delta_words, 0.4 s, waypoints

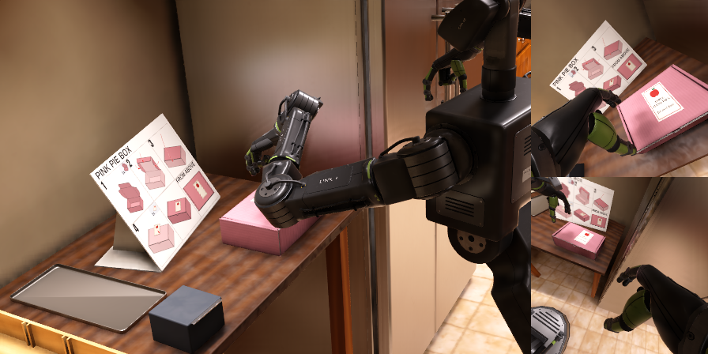R 410 676 1894, -9 96 -27, -81 8 58, 76, tips 15 1 124, 24 92 126, 7 92 125, -10 40 66, -22 39 59. L -52 790 1752, -2 100 1, 84 2 -54, 85, tips 15 3 125, 24 -97 125, 6 -97 126, -10 -40 66, -21 -39 60. Base. Camera 992, -4 41 91, 100 9 0

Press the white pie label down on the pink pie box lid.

done
